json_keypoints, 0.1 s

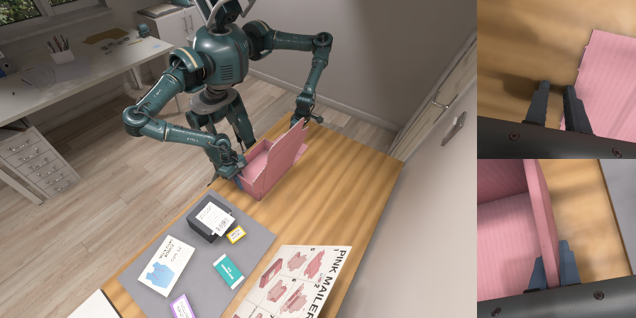R 471 -309 844, 47 3 -88, 7 -100 0, 9. L 449 108 833, 1 5 -100, 9 -99 -5, 20. Base. Camera 843 -677 1621, -47 45 -76, 70 72 -1
{"right": {"points": [415.0, -313.4, 949.7, 470.1, -295.1, 843.7, 472.2, -323.8, 843.7]}, "left": {"points": [448.0, 101.7, 953.0, 450.7, 87.9, 832.2, 447.2, 127.5, 834.1]}, "base": [0.0, 0.0, 0.000]}

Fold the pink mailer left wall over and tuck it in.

{"right": {"points": [415.0, -312.1, 949.6, 470.4, -297.4, 843.8, 472.0, -317.4, 843.7]}, "left": {"points": [446.8, 105.4, 953.0, 449.6, 90.1, 832.3, 446.2, 130.4, 833.9]}, "base": [0.1, -0.1, 0.000]}
